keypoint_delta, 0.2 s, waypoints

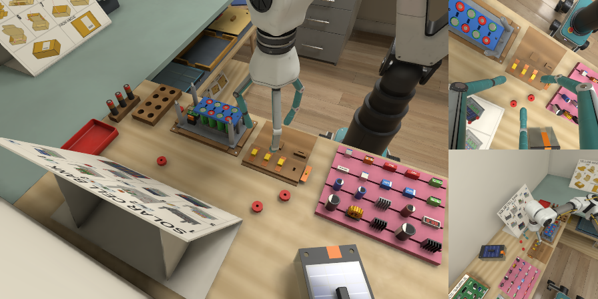R 68 447 388, 2 100 -1, 88 -2 -47, 80, tips 0 -46 200, 41 23 200, -40 24 200. Base. Camera 1409, -5 79 61, 100 7 0

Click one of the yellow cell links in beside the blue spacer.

R498500502501501499500500499i500500500m500500500 B501500500
